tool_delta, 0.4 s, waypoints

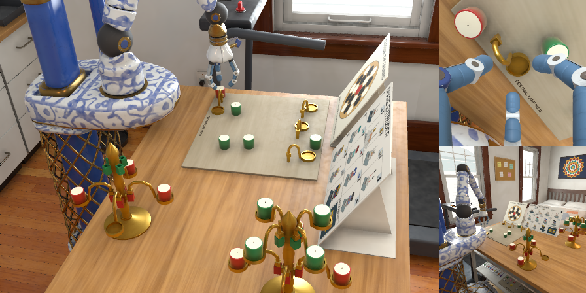R -54 941 1704, 0 100 -1, 24 -1 -97, 49, tips 0 -32 147, 28 16 147, -28 16 147. Base. Camera 1050, -4 58 81, 100 6 0

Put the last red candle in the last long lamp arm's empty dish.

R508429512501500525501t500500500i500500500m500500500 B500500500
